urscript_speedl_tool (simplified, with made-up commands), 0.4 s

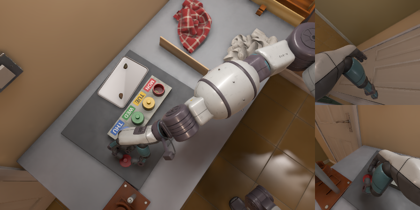R -72 824 72, -22 83 -51, -93 -3 36, 13, tips 24 34 133, 26 82 135, 9 54 92. L -265 430 -286, -85 18 49, 38 -43 82, 119, tips 21 14 152, 30 -130 154, 6 -130 154. Base. Camera 870, 4 95 31, 100 -4 0

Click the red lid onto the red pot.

right: speedl(in_tool([-0.019, 0.000, 0.052, 0.00, 0.00, 0.00]), a=5)
right: rq_move(245)
right: set_thumb([0.000, 0.005, 0.000])
right: set_index([0.000, -0.016, 0.000])
right: set_middle([0.000, 0.000, 0.000])
left: speedl(in_tool([0.000, 0.000, 0.000, 0.00, 0.00, 0.00]), a=5)
left: rq_move(0)
left: set_thumb([0.000, 0.000, 0.000])
left: set_index([0.000, 0.000, 0.000])
left: set_middle([0.000, 0.000, 0.000])
set_base([0.000, 0.000, 0.000])
